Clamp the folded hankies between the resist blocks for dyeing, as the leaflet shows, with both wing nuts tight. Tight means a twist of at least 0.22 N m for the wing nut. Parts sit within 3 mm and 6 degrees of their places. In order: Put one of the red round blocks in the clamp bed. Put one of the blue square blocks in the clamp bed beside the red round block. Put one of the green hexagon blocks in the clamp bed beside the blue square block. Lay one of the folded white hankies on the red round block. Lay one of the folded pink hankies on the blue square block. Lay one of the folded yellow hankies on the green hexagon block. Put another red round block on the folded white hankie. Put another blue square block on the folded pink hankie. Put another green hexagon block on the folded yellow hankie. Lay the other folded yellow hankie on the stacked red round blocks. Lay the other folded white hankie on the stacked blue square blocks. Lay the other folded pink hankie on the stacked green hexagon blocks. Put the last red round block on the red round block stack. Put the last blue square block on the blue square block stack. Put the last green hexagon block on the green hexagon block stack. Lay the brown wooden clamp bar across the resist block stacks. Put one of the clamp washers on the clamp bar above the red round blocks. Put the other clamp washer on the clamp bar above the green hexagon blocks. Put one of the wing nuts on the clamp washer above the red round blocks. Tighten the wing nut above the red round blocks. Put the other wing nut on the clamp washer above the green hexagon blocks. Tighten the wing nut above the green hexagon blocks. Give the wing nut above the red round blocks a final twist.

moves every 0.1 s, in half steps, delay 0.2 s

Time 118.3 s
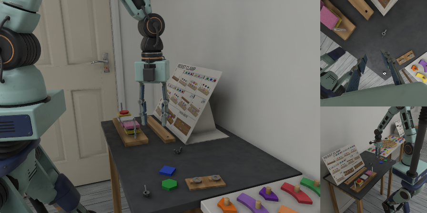C515 R495561434499600501597501477051e443423418

R525574449499518498500
R511582472497516500500
R504566492497510500500
R501542502499506498500
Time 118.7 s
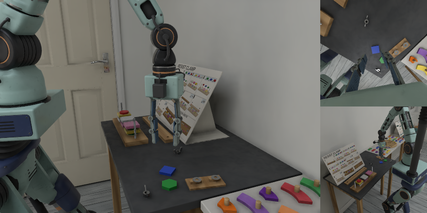C515 R503572417499600501593501464051e454429411

R498518501
hold
hold
hold
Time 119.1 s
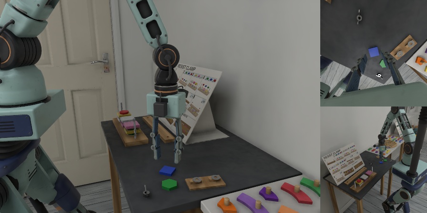C515 R504582416499600501591501459051e461435411

R501510502
R501520502
R502532499
R502538499499502498500
